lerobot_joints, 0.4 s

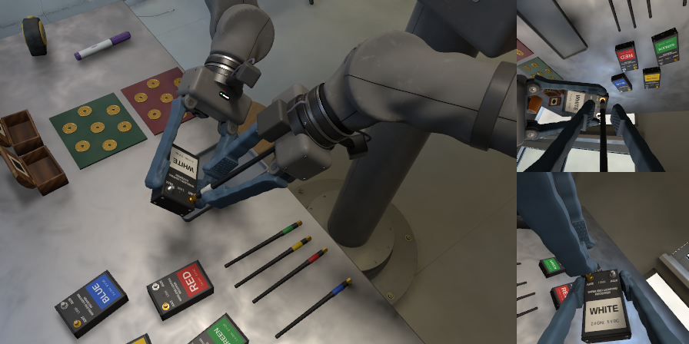R joints 101 14 -128 104 9 -49 -91, 630 106 193, 71 59 -38, 66 -38 64, 54. L joints 107 51 -113 119 -131 54 -141, 591 147 230, 56 -32 -76, 47 88 -2, 27. Camera 752 440 722, -36 -47 -81, -85 51 8
{"right_j1.pos": 100.7, "right_j2.pos": 14.0, "right_j3.pos": -127.7, "right_j4.pos": 103.7, "right_j5.pos": 9.2, "right_j6.pos": -48.6, "right_j7.pos": -91.4, "right_grip.pos": 43, "left_j1.pos": 106.7, "left_j2.pos": 50.9, "left_j3.pos": -113.2, "left_j4.pos": 118.6, "left_j5.pos": -130.8, "left_j6.pos": 53.6, "left_j7.pos": -141.2, "left_grip.pos": 22}

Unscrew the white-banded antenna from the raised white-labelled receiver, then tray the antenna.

{"right_j1.pos": 100.8, "right_j2.pos": 14.0, "right_j3.pos": -127.8, "right_j4.pos": 103.7, "right_j5.pos": 9.3, "right_j6.pos": -48.5, "right_j7.pos": -91.5, "right_grip.pos": 36, "left_j1.pos": 106.7, "left_j2.pos": 50.9, "left_j3.pos": -113.1, "left_j4.pos": 118.4, "left_j5.pos": -130.1, "left_j6.pos": 53.5, "left_j7.pos": -141.6, "left_grip.pos": 0}
